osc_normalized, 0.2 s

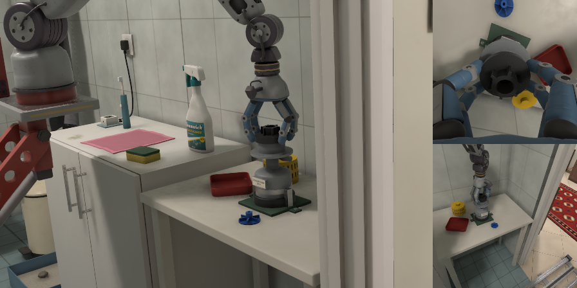R 567 -496 175, 0 0 -100, -39 92 0, 62, tips 20 -39 146, 18 39 146, -18 40 146, -18 -39 146. Base. Camera -301 -1610 525, 52 82 -25, 83 -55 -8

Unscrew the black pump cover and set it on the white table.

[0.000, 0.000, 0.000, 0.000, 0.014, 0.039, 0.25, 0.000, 0.000, 0.000, 0.000, 0.000, 0.000, 0.000, 0.000, 0.000, 0.000, 0.000, 0.000, 0.000, 0.000, 0.000]
